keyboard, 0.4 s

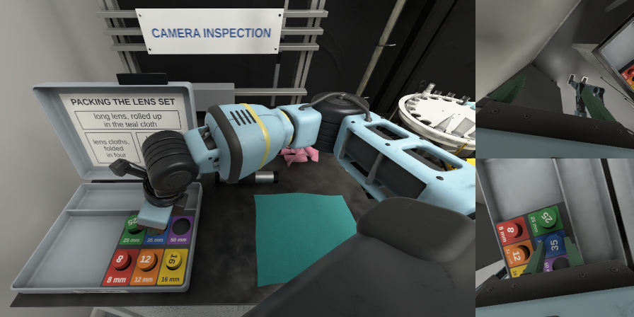R -179 406 210, -37 93 2, 6 0 100, 37. L -545 182 -83, 0 100 0, 87 0 50, 110. Base. Head -30 45. Camera 465, 0 71 71, 100 0 0

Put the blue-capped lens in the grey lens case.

R> f1 z12
